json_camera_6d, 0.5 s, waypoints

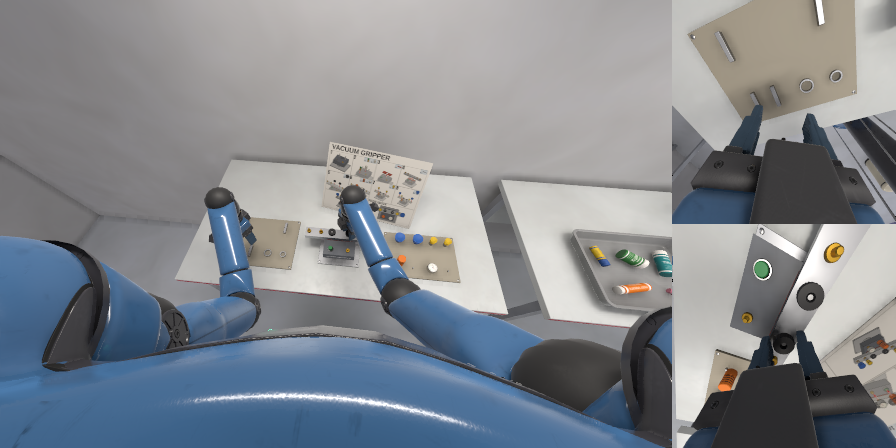R 52 33 885, 0 51 86, -50 -74 45, 36. L -337 45 848, 0 51 86, 81 50 -30, 59. Base. Head 6 59. Camera 894, 0 -51 -86
{"right": {"position": [0.052, 0.033, 0.885], "rotation": [-0.866, 0.431, -0.255, -0.501, -0.742, 0.447], "gripper": 0.036}, "left": {"position": [-0.337, 0.045, 0.848], "rotation": [0.585, -0.697, 0.416, 0.811, 0.504, -0.297], "gripper": 0.059}, "base": [0.000, 0.000, 0.000], "head": [0.103, 1.033]}

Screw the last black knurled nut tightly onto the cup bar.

{"right": {"position": [0.052, 0.032, 0.885], "rotation": [-0.030, 0.857, -0.514, -1.000, -0.027, 0.014], "gripper": 0.036}, "left": {"position": [-0.337, 0.044, 0.849], "rotation": [0.591, -0.694, 0.411, 0.807, 0.507, -0.304], "gripper": 0.059}, "base": [0.000, 0.000, 0.000], "head": [0.102, 1.033]}
